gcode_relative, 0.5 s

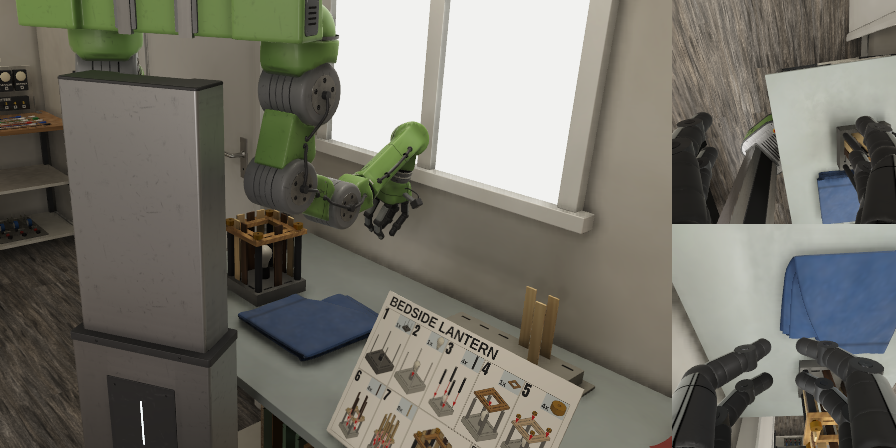R 494 -277 251, 13 23 -96, -85 53 1, 22, tips 18 -19 146, 18 19 146, -18 19 146, -18 -19 147. L 470 422 341, 0 -1 -100, 75 -66 0, 126, tips 18 74 147, 18 -74 147, -18 -74 147, -18 74 147. Base. Camera -1037 -604 826, 90 26 -34, 29 -95 4

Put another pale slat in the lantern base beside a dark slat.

T1 G91 G1 X-35.7 Y-138.7 Z-4.2 A0.0 B0.2 C-0.5 S22.1
T2 G91 G1 X0.0 Y-0.3 Z0.1
